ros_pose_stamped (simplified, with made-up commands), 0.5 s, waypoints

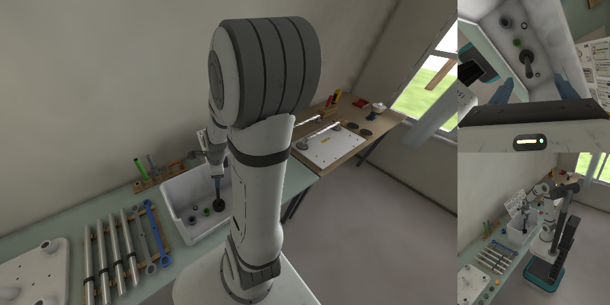R 392 -79 273, 11 -2 -99, 91 -40 11, 80. Base. Head -32 45. Camera -7 107 848, 60 -37 -71, -53 -85 0
pose: {position: {x: 0.3918, y: -0.0789, z: 0.2729}, orientation: {x: 0.837, y: 0.544, z: 0.040, w: 0.041}}
gripper: {position: 0.0798}
base: {forward: 0.0000, left: 0.0000, turn_left: 0.000}
head: {pan: -0.555, tilt: 0.784}

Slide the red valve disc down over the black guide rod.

pose: {position: {x: 0.4205, y: -0.1107, z: 0.3160}, orientation: {x: 0.648, y: 0.742, z: 0.073, w: 0.159}}
base: {forward: 0.0000, left: 0.0000, turn_left: 0.001}
head: {pan: -0.553, tilt: 0.784}
